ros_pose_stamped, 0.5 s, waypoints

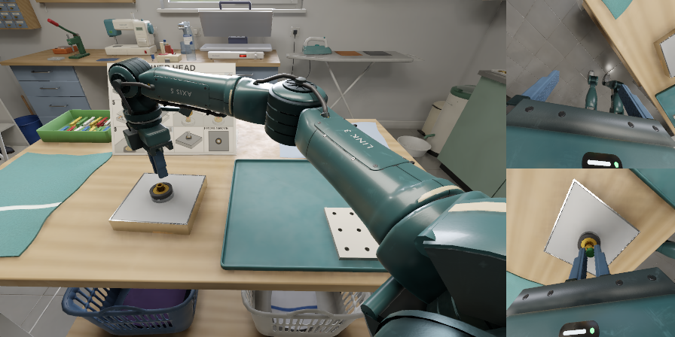R 593 -124 112, 0 -1 -100, -99 -13 1, 15. L 481 245 253, 0 0 -100, 0 -100 0, 110. Base. Head -35 36. Camera 102 -49 440, 67 -46 -59, -57 -82 0
right_pose: {position: {x: 0.5933, y: -0.1238, z: 0.1120}, orientation: {x: 0.751, y: -0.660, z: 0.000, w: 0.004}}
right_gripper: {position: 0.0146}
left_pose: {position: {x: 0.4806, y: 0.2446, z: 0.2534}, orientation: {x: -1.000, y: -0.001, z: 0.000, w: 0.000}}
left_gripper: {position: 0.1100}
base: {forward: 0.0000, left: 0.0000, turn_left: 0.000}
head: {pan: -0.602, tilt: 0.626}

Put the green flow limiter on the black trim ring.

right_pose: {position: {x: 0.5974, y: -0.1137, z: 0.1024}, orientation: {x: 0.754, y: -0.657, z: 0.000, w: 0.002}}
right_gripper: {position: 0.0000}
left_pose: {position: {x: 0.4805, y: 0.2442, z: 0.2532}, orientation: {x: -1.000, y: -0.001, z: 0.000, w: 0.000}}
base: {forward: 0.0001, left: 0.0001, turn_left: 0.000}
